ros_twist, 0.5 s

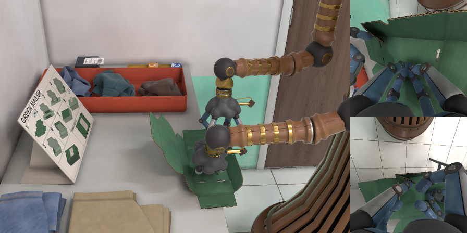R 474 -60 59, -1 17 -98, 68 72 12, 13, tips 0 2 178, 34 0 132, 0 34 132, -34 0 132. L 552 56 22, 1 -55 -84, -73 57 -38, 0, tips 0 6 178, 10 -2 180, 1 -11 181, -9 -3 179. Base. Camera 780 1220 976, -8 -84 -53, -100 8 2

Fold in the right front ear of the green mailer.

right_twist: {linear: {x: 0.038, y: -0.097, z: 0.029}, angular: {x: 0.04, y: -0.03, z: 0.09}}
right_gripper: {position: 0.014}
right_thumb: {thumb_x: 0.000, thumb_y: -0.003, thumb_z: 0.002}
right_index: {index_x: 0.000, index_y: 0.000, index_z: 0.000}
right_middle: {middle_x: 0.000, middle_y: 0.000, middle_z: 0.000}
right_ring: {ring_x: 0.000, ring_y: 0.000, ring_z: 0.000}
left_twist: {linear: {x: 0.000, y: 0.000, z: 0.000}, angular: {x: 0.00, y: 0.00, z: 0.00}}
left_gripper: {position: 0.001}
left_thumb: {thumb_x: 0.000, thumb_y: 0.000, thumb_z: 0.000}
left_index: {index_x: 0.000, index_y: 0.000, index_z: 0.000}
left_middle: {middle_x: 0.000, middle_y: 0.000, middle_z: 0.000}
left_ring: {ring_x: 0.000, ring_y: 0.000, ring_z: 0.000}
cmd_vel: {linear: {x: 0.000, y: 0.000}, angular: {z: 0.000}}
